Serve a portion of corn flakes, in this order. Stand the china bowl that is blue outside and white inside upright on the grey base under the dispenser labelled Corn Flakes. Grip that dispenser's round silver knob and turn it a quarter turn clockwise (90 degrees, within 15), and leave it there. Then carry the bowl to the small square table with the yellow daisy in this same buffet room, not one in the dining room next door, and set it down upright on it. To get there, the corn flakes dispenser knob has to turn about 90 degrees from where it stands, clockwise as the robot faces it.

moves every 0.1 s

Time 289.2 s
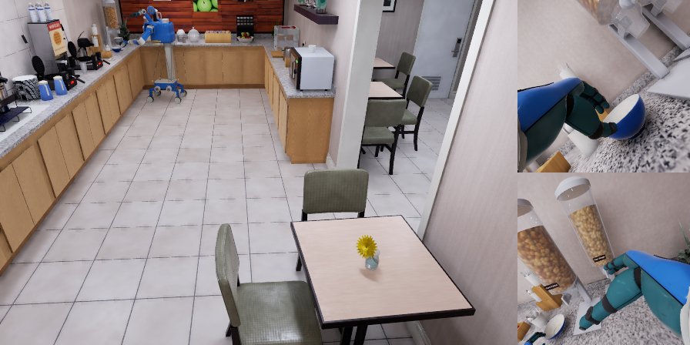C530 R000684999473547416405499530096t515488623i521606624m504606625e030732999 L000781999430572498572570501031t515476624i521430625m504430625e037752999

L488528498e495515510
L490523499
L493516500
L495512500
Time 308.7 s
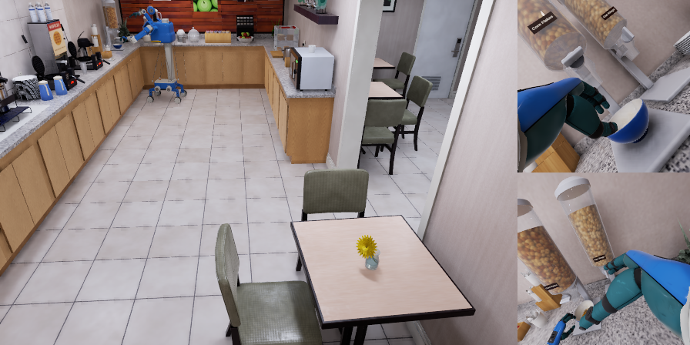C530 R000684999473547416405499530096t515488623i521606624m504606625e030732999 L000772999432572514570569486031t515476625i522431625m504430625e000751999

L488526501
L487529502e500512511
L488529502e499511511
L489524501e499509510
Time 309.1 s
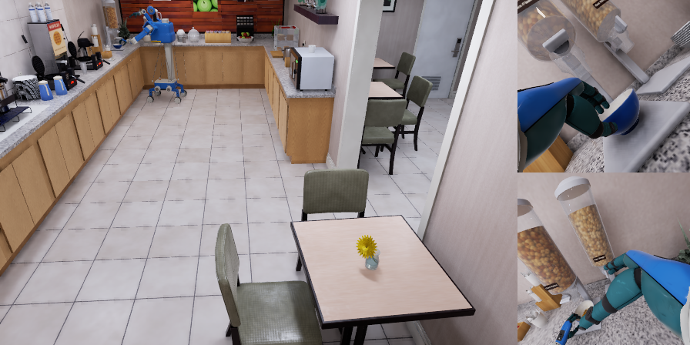C530 R000684999473547416405499530096t515488623i521606624m504606625e030732999 L000783999432572514571569485031t515476625i522431625m504430625e000755999

L492518500
L495513500
L498507500
hold
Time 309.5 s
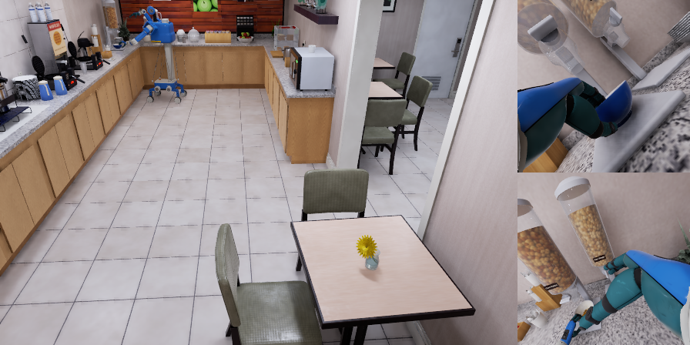C530 R000684999473547416405499530096t515488623i521606624m504606625e030732999 L000789999432572514571569486031t515476625i522431625m504430625e000758999

hold
hold
Lt500494500i499503501m500504501
hold
Li500504500m500505500
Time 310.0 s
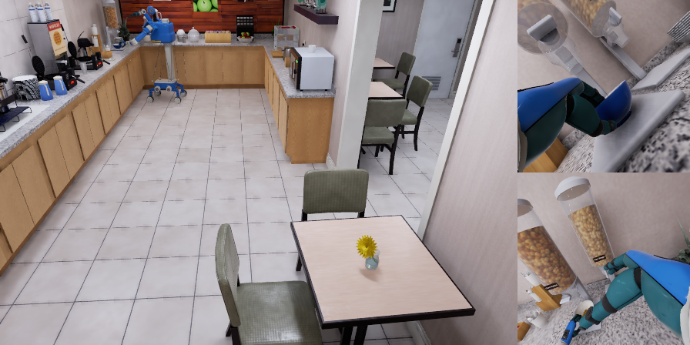C530 R000684999473547416405499530096t515488623i521606624m504606625e030732999 L000789999432572514571569486023t515471625i521433626m504434626e000758999

Lt500495500i500506500m500506500
Lt500496500i500506500m500506500
Lt500495500i500505500m500506500
Lt500495500i500506500m500506500
